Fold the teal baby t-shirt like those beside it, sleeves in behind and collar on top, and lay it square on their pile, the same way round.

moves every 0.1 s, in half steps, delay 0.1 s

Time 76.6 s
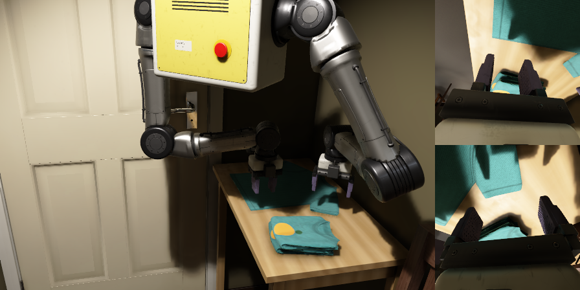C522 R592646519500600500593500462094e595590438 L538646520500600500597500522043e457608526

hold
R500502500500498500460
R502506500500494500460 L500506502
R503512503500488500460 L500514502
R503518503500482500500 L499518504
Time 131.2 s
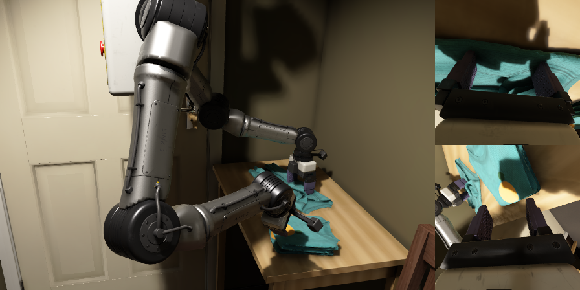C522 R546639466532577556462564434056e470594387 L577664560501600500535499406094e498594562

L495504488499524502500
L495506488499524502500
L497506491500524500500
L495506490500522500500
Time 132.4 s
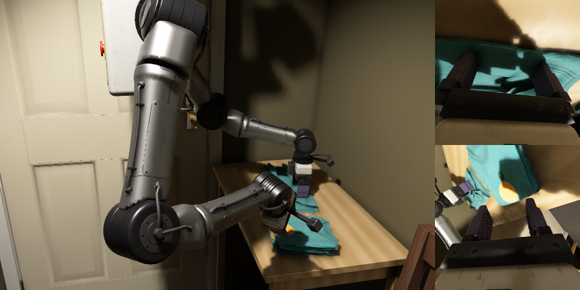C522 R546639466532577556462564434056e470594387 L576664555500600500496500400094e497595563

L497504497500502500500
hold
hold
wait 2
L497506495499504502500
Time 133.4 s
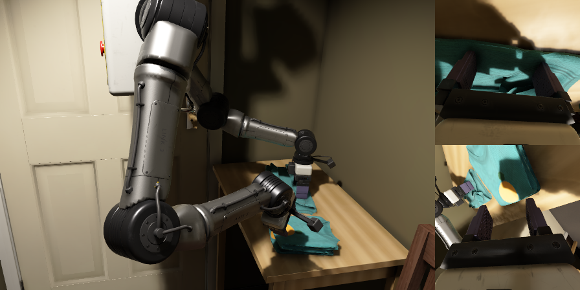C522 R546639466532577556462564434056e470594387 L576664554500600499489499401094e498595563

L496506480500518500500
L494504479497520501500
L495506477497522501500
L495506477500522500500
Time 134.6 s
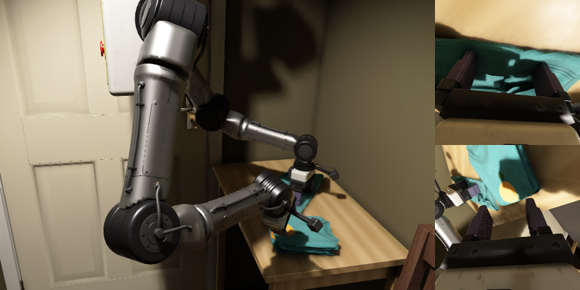C522 R546639466532577556462564434056e470594387 L574664541500600500444500417094e497595561

L493506477498526499500
L492504479498526499500
L490506480499526502500
L489506482499526502500
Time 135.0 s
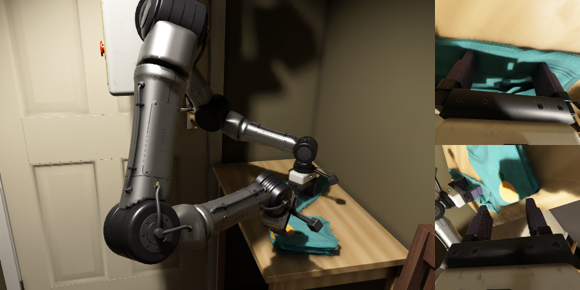C522 R546639466532577556462564434056e470594387 L573664536500600499430500429094e497595560

L491504482499524502500
L490506486499524502500
L490506486500524500500
L489504490500522500500
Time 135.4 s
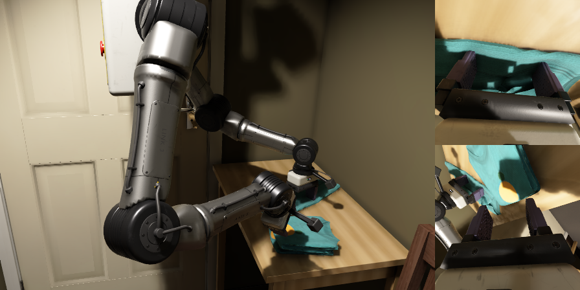C522 R546639466532577556462564434056e470594387 L571664533500600499418500442094e497595560

L488506492499522502500
L489506494499522502500
L490506497499520502500
L490506497500518500500
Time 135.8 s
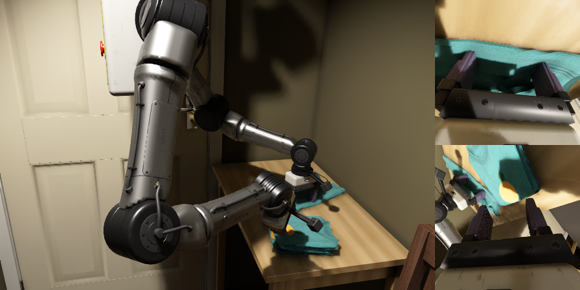C522 R546639466532577556462564434056e470594387 L570664532500600500410500456094e497595561

L490506499500516500500
L490506499499514502500
L491506501499514502500
hold
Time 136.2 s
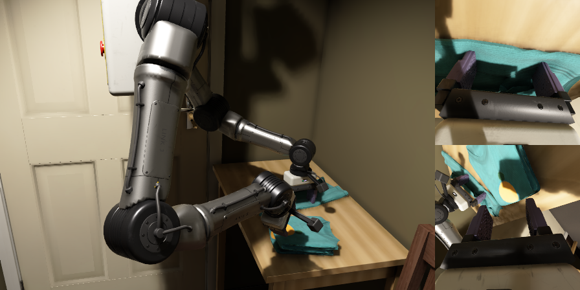C522 R546639466532577556462564434056e470594387 L569664532500600499406500466094e496596562

L494506500
hold
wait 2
L496486499
L496472501
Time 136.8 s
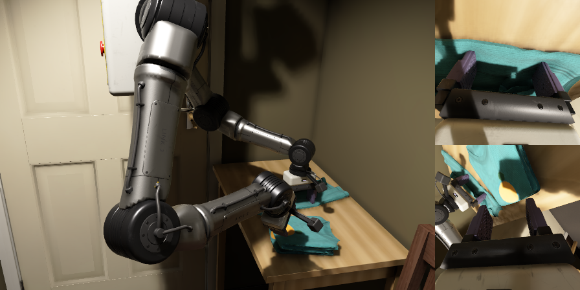C522 R546639466532577556462564434056e470594387 L569664532500600499405500468094e496596563

L493462502
L491456501
L486456504
L484460505500500500481
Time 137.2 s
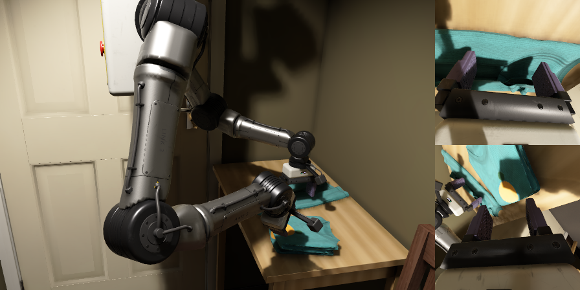C522 R546639466532577556462564434056e470594387 L567656532500600499405499468094e494596566

L479468506
L477474505500500500462
L477482505
L479490506
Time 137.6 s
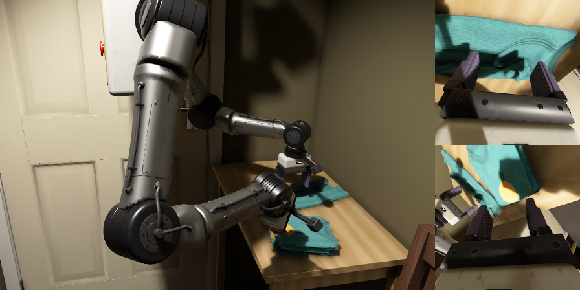C522 R546639465532577556462564434056e470594387 L563649533500600499405500468081e490597570

L489496503
hold
hold
L500500500
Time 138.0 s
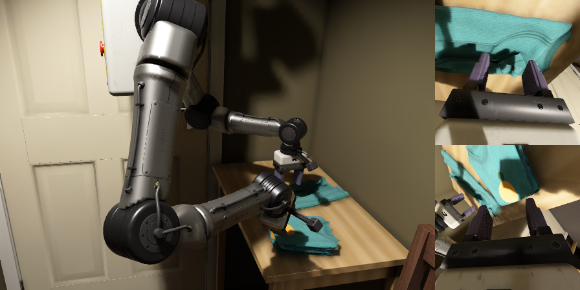C522 R546639466532577556462564434056e470594387 L560647534500600499405500468056e488598572

L496500499
L487500494498502499500e483510493
L476502490497502497500e464520482
L462504488497500497500e446528472
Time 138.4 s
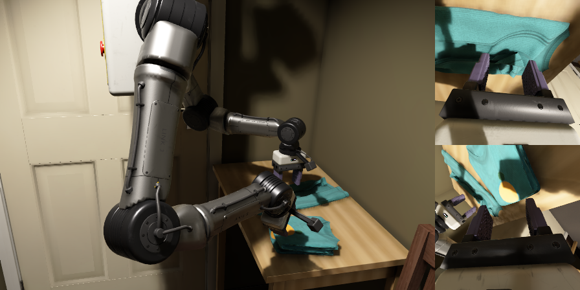C522 R546639466532577556462564434056e470594387 L558647533500600498405500469056e486599571

L452504491497500495500e431530467
L446502499497498495500e417532463
L437502511499494496500e410528458
L434502521503490497500e409524458
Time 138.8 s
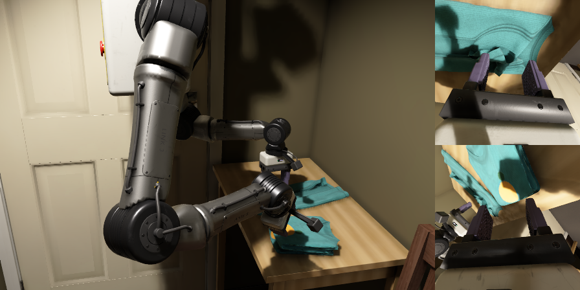C522 R546639465532577556462564434056e470594387 L548647532504600496405502467056e472605565

L433500527505490497500e412516461
L437500532506490500500e421510466
L446500531506490500500e436504471
L461502523506492502500e454502479
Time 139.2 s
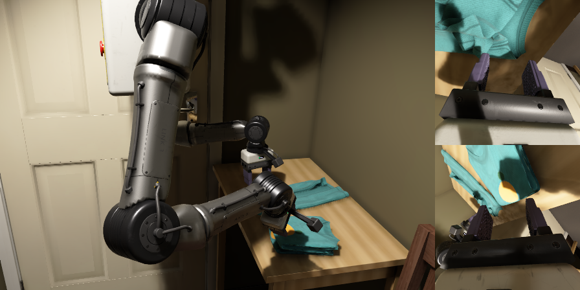C522 R546639466532577556462564434056e470594387 L534647538505600500408505461056e454609556

L479500514e476500488
L492500506
hold
hold
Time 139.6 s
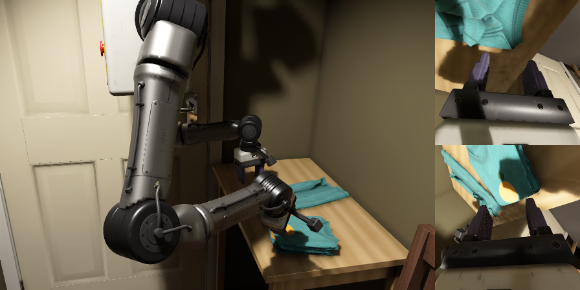C522 R546639466532577556462564434056e470594387 L529647541505600502409505458056e447609553

hold
R499498504499494497496 L502500501500500500497
R498498508497488497492 L502502501500500500492
R499498508495484496500
R499496508493482496488 L501504498500500500488
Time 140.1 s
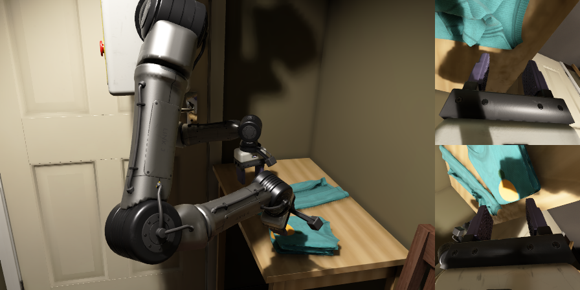C522 R546639466531577556465564431056e471594386 L530648541505600502409505458056e447609554

R496496511494480494500
R496498511494480494491 L500504500500500500496
R496498513494478494500 L500504500
R498498514494478494495 L500504500500500500496
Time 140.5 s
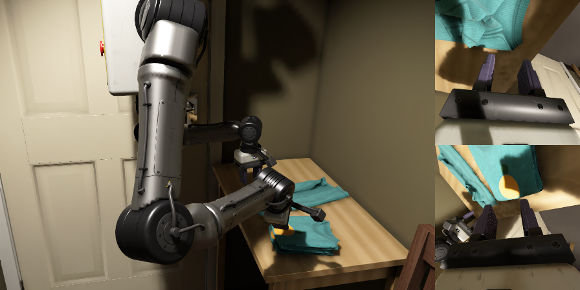C522 R545639469526578556478562424040e476593384 L530648541505600502409505458040e447609553

R498498514494476494500 L500504500
R497498516492474493496 L500504500500500500495
R496498518492474493500 L500504500
R498498520492474493496 L500504500500500500496
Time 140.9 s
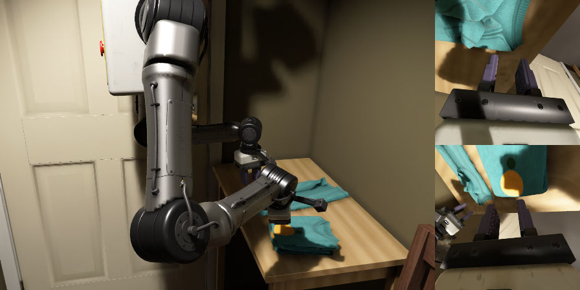C522 R544638472520580556496558419031e483592383 L530649541505600502409505458031e447609553

R496500518492472493500 L500506500
R498500518492470493500 L500506500
R498500520490470493500 L500506500
R499500523490470493500 L500504500
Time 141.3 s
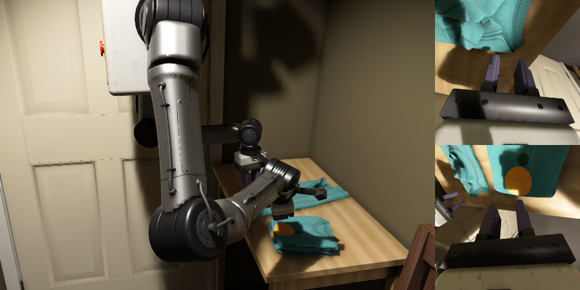C522 R544638476513583555516553416027e491592384 L530651541505600502409505458027e447609553

R499502523492470493500 L500504500
R499504523492470491500 L500506500
R496504524490468491500 L500506500
R496504524490468491500 L500506500
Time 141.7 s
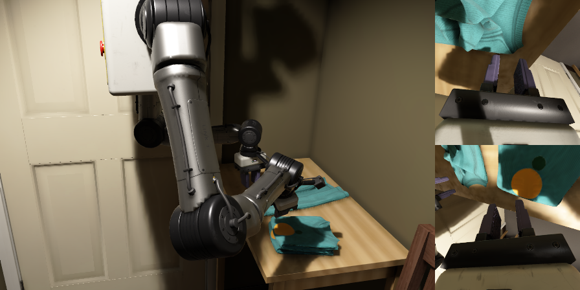C522 R543639481506586551538545419027e498593387 L530652541505600502409505458027e447609553

R500504525490468493500 L502506501
R500506525488468492500 L500506500
R498506525490468491500 L500506500
R498508525490466491500 L500506500
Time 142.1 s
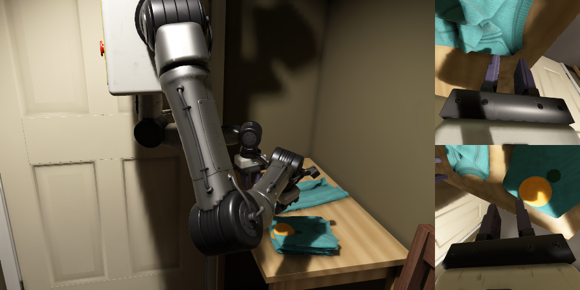C522 R543640486501589545559536428027e506593393 L530653541505600502409505458027e447609553

R499510523488466492500 L501506498
R500508525490466491500 L500506500
R500510525490468491500 L500506500
R500512525490468491500 L500508500
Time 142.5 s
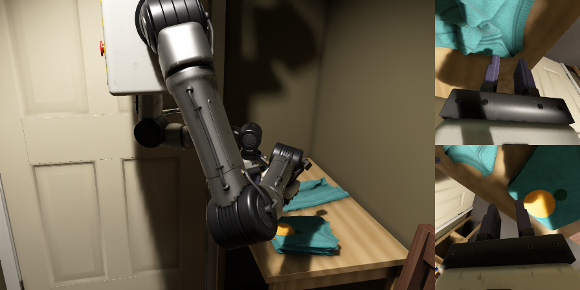C522 R543642492496593538578526443027e513594399 L530654541505600502409505458027e447609553

R500512525490466491500 L500506500
R501512523488468492500 L500506500
R501512523488468492500 L500506500
R501514523490468491500 L500506500
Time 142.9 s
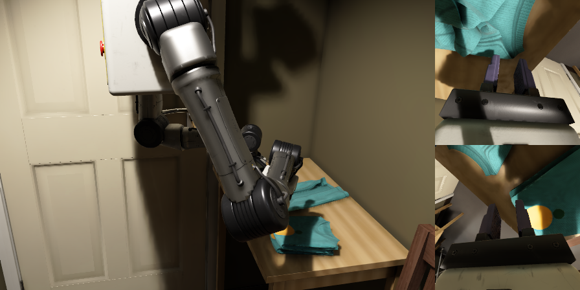C522 R543644497495596529591516463027e520594406 L530656540505600502409505458027e447609553

R500514521492468491500 L500506500
R498514518490470493500 L500506500
R500514521490470493500 L500506500
R501516521490470491500 L500506500
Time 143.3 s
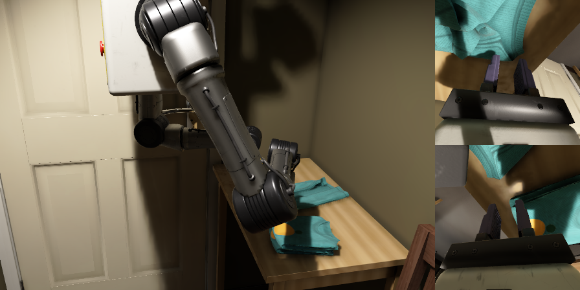C522 R543647501495598520598508485027e525594413 L530657540505600502409505458027e447609553

R501518517490470491500 L500506500
R501516517492472493500 L500506500
R501516517492472493500 L500504500
R501516515492472491500 L500504500
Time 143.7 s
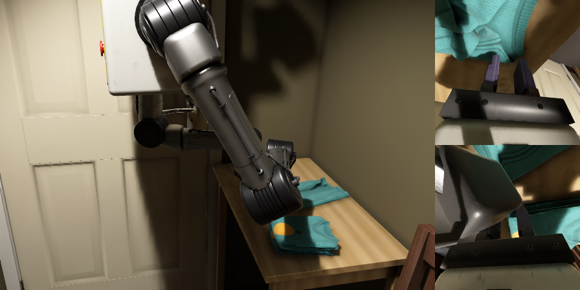C522 R543651506497599513600502507027e529594420 L530658540505600502409505458027e447609554

R499516515492474491500 L500506500
R499516515492476493500 L500506500
R500516513492476493500 L500504500
R501516511494478494500 L500504500
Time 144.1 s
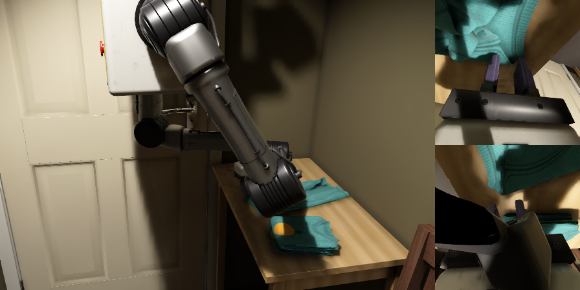C522 R543655509501600507596497526027e531593426 L530660540505600502409505458027e447609553

R499516508493480496500 L500506500
R497516510495484496500
R499514510 L500504500
R499514508
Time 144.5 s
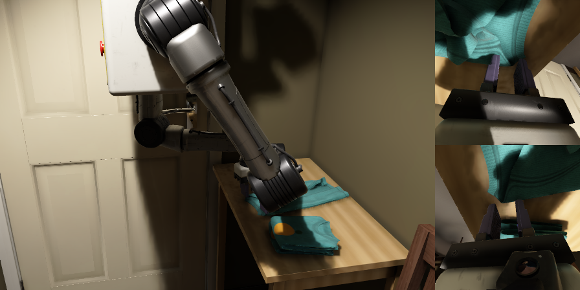C522 R543658511504600502591495541027e532593431 L530661541505600502409505458027e447609554

R499512508500498500500 L500504500
R498510506
R499506504 L500502500
hold
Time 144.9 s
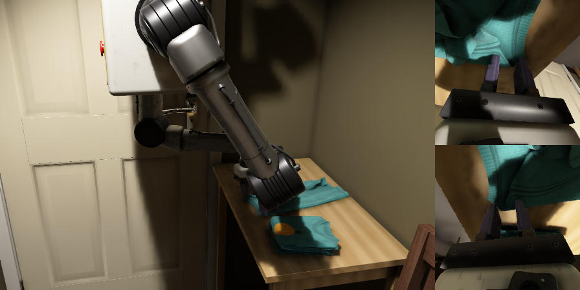C522 R543661513505600502590495542027e532593433 L530661541505600502409505458027e448609554

hold
hold
R501502498
R501504498 L500502500
R502506501 L500504500
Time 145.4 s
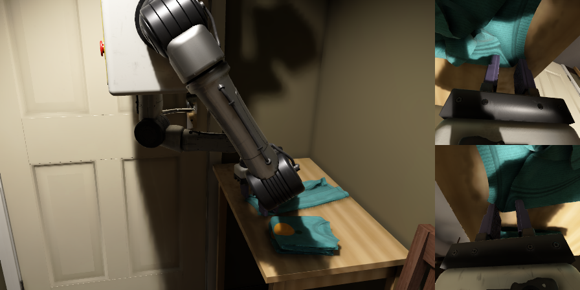C522 R542661513505600502591495542027e532593433 L530661540505600502409505458027e448609553

R502508501 L500504500
R500508500
R498506499 L500502500
R499504502 L500504500
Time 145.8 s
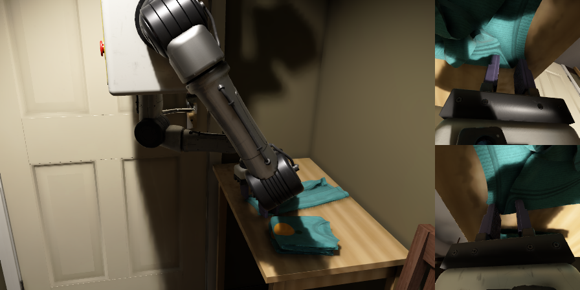C522 R543663513505600502591495542027e531594434 L530662540505600502409505458027e448609553

R500504500
R500506500 L500502500
R500506500 L500504500
R500506500 L500506500
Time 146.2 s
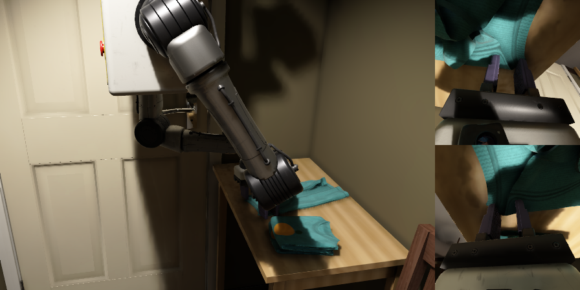C522 R543664513505600502591495542027e531594434 L530663540505600502409505458027e448609553

R500506500 L500506500
L500506500
hold
L500502500
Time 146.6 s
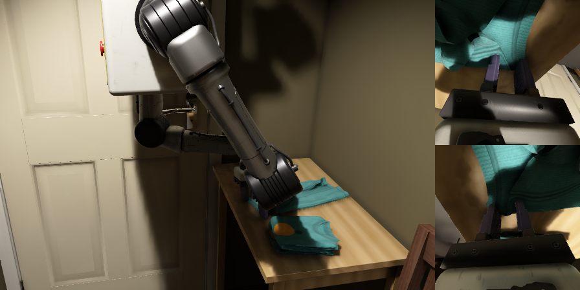C522 R543664513505600502591495542027e531594434 L530664540505600502409505458027e448609554

R500506500 L500502500
L500504500
hold
R500504500500502500495 L500504500502500501496
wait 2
R498506499
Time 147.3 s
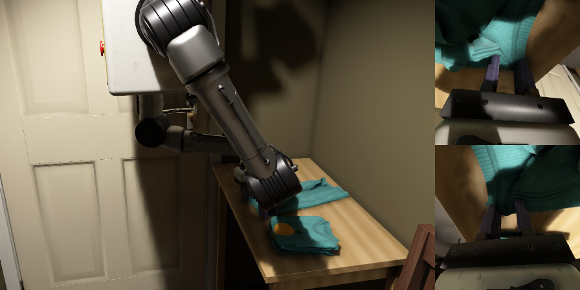C522 R543664513505600503591495542027e531594434 L530664540505600503409505459027e448609553

hold
hold
hold
R499508497
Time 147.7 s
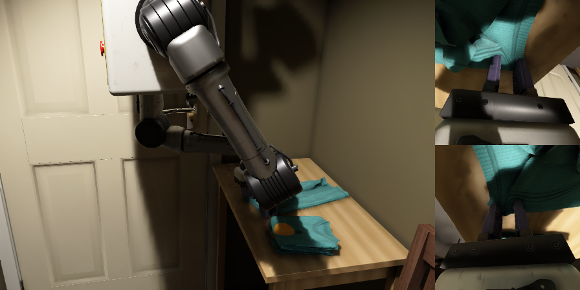C522 R543664513505600503591494541022e531594434 L530664541505600503409505458023e448609553

R499508497498500499497 L497506501500500500496
R499506497
L496504499
R497506497499500502500
R497506497499500502495 L496506499499500502496
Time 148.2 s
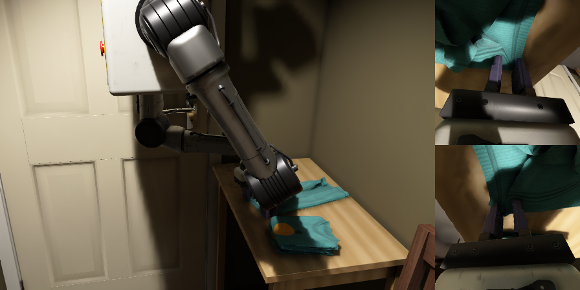C522 R543664513506600503591494542020e531594435 L531664541505600503409506458020e448609553

hold
R497508497
L496504501
R495508496497500501496 L496504501500500500495
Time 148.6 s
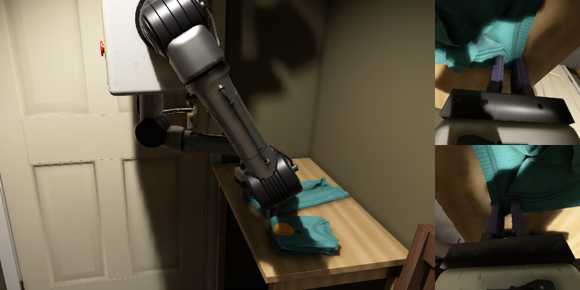C522 R543664513505600503591494542015e531594434 L531664541505600502409505458016e448609553

L496506499
R495506496 L496506499
hold
R497508497500500500494 L496506499501500503494
R496508499500500500494 L496504499501500503494
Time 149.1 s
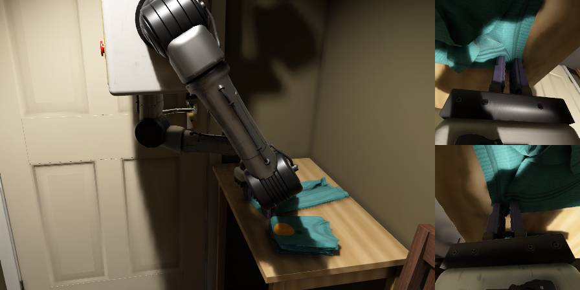C522 R543664513505600502591494542012e531594435 L531664541505600502409506458012e448609554

R495508496
L496506499
L496506499
R495506496
hold
R495506496497500501490
hold
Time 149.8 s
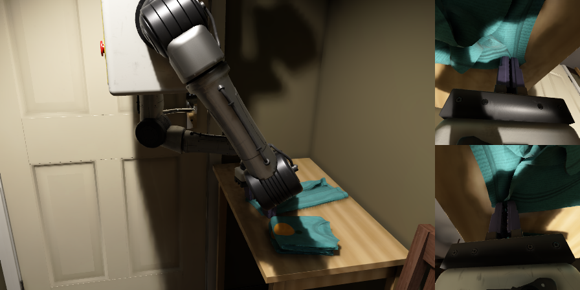C522 R543664513505600503591494542006e531594434 L531664541505600503409506458002e448609553

hold
R497506497 L496504499
hold
L496506499
hold
